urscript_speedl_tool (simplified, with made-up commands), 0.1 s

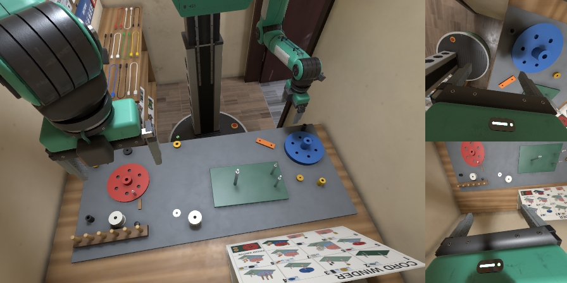R -152 340 182, 0 100 0, 97 0 25, 110. L 318 721 639, 0 100 0, 21 0 -98, 109. Base. Camera 851, 0 83 56, 100 0 0

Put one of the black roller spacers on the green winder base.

right: speedl(in_tool([0.018, -0.049, 0.076, 0.00, 0.00, 0.29]), a=5)
right: rq_move(88)
left: speedl(in_tool([0.073, 0.027, 0.051, 0.00, 0.00, -0.20]), a=5)
left: rq_move(82)
set_base([0.000, 0.000, 0.00])
